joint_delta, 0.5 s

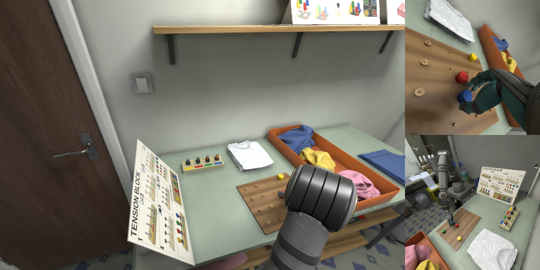R joints 47 23 -9 116 68 12 -76, 357 -355 839, 0 0 -100, 76 -65 0, 37, tips 13 14 105, 20 64 105, 6 64 105. Torso joints 491. Base. Camera 25 134 1482, 80 -22 -56, -27 -96 0

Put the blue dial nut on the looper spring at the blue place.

R520511522502555490439501t500500500i500500500m500500500
